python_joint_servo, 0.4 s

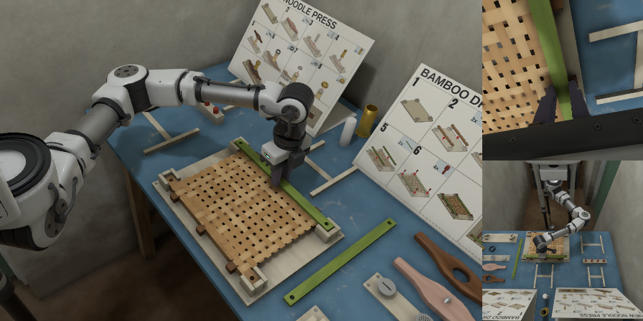R joints -43 88 82 101 -89 -98 32, 749 -64 51, 0 0 -100, 100 0 0, 21. Torso joints 570. Base. Camera 256 -480 739, 46 53 -71, 79 -61 7
arm.servo_j([-0.745, 1.533, 1.428, 1.755, -1.558, -1.714, 0.567])
arm.gripper.move(0.021)
torso.move(0.570)
base.move(0.000, 0.000, 0.000)

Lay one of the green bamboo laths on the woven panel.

arm.servo_j([-0.745, 1.532, 1.429, 1.755, -1.557, -1.714, 0.566])
arm.gripper.move(0.036)
